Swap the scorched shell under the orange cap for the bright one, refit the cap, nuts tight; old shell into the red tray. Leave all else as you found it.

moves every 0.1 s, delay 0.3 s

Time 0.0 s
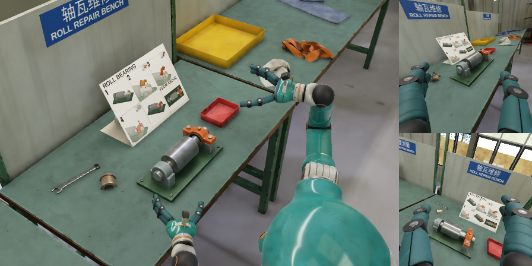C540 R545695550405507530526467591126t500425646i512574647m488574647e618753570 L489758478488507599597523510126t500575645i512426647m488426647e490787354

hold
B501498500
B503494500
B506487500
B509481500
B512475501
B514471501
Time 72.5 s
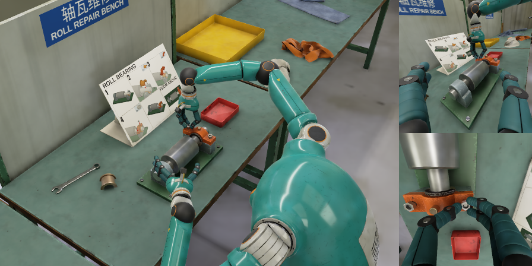C540 R494779604500600500414500552009t500484645i512510647m488510647e568714603 L486758522487507599597523511126t500575645i512426647m488426647e487787398

R500489500
Rm500503500
Ri500502500
hold
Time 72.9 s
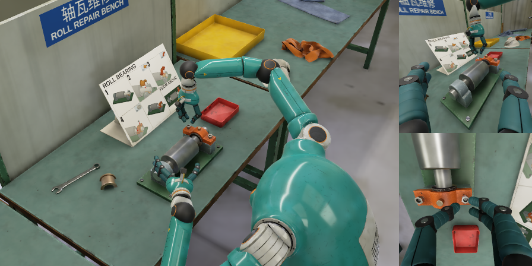C540 R494771604500600500415500552018t500481645i512515646m488516646e569712602 L486758522487507599597523511126t500575645i512426647m488426647e487787398

Rm500501500
Rt500492503i500508503m500508503
Rt500478505i500526505m500526505
Rt500456503i500544503m500544503
Rt500456499i500546498m500546498
Rt500466495i500533495m500533495
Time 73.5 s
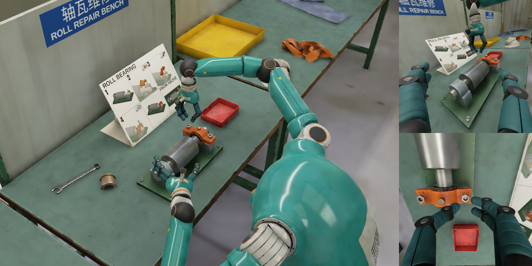C540 R494770604500600500415500552028t500477647i512522648m488522648e569711602 L486758522487507599597523511126t500575645i512426647m488426647e487787398

Rt500482495
hold
hold
R500501500500512500500t500504500i500497499m500497499
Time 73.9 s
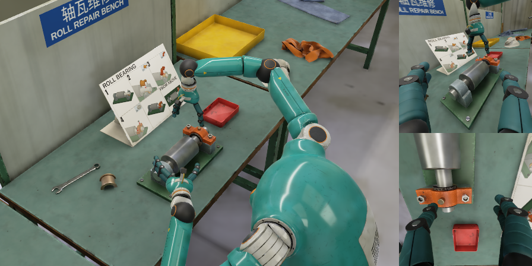C540 R494770604500600500415500552123t500430647i512570648m488570648e569711602 L486758522487507599597523511126t500575645i512426647m488426647e487787398

R500502500500525500500t500512500i500489500m500489500
R500503500500536500500t500512500i500489500m500489500e500500500
R499504500500544500500t500510499i500489499m500489499
R500505500500548500500t500507499i500490499m500490499
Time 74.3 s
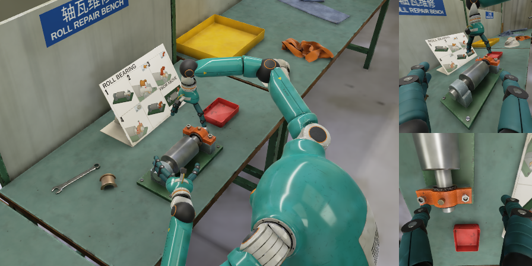C540 R494771604500600500422500562126t500428646i512571647m488571647e569711602 L486758522487507599597523511126t500575645i512426647m488426647e487787398

R500504500500549500500t500506500i500489500m500489500e499501500
R500503500500549500500t500505500i500488500m500488500
R500504500500549500500t500506500i500488497m500488497
R500503499500549501500t500507500i500488494m500488494
